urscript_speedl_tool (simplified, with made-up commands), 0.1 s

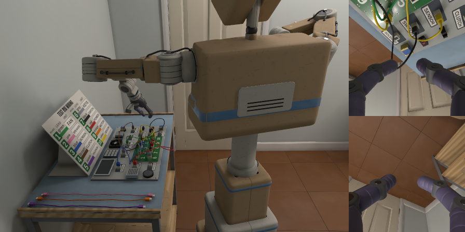R 437 541 1277, -7 98 16, -89 1 -45, 26, tips 0 -21 146, 0 21 147. L -175 619 1265, 25 89 39, -83 -1 55, 23, tips 0 20 146, 0 -19 147. Base. Camera 772, -2 45 89, 100 5 0

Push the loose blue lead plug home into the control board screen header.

right: speedl(in_tool([0.000, 0.000, 0.000, 0.00, 0.00, 0.00]), a=5)
right: rq_move(203)
right: set_thumb([0.000, 0.000, 0.000])
right: set_index([0.000, 0.000, 0.000])
left: speedl(in_tool([0.037, -0.032, -0.094, 0.28, 0.61, 0.81]), a=5)
left: rq_move(209)
left: set_thumb([0.000, 0.000, 0.000])
left: set_index([0.000, 0.000, 0.000])
set_base([0.000, 0.000, 0.00])
